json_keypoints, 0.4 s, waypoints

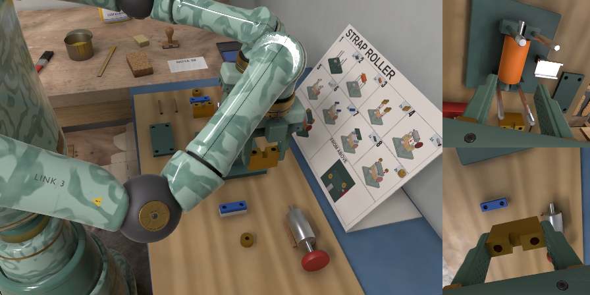R 537 -155 184, 0 0 -100, 100 0 0, 58. L 533 34 138, -20 2 -98, -98 0 20, 46. Base. Camera 330 -609 686, 19 69 -70, 97 -23 3
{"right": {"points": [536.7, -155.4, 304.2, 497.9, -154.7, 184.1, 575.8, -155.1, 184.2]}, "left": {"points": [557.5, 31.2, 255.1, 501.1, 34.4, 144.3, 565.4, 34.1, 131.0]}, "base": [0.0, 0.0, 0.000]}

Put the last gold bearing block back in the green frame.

{"right": {"points": [528.9, -77.4, 305.7, 496.3, -76.9, 185.7, 562.2, -77.1, 185.8]}, "left": {"points": [531.3, 97.8, 298.3, 482.7, 99.6, 183.9, 547.7, 99.2, 175.0]}, "base": [0.0, -0.1, 0.000]}
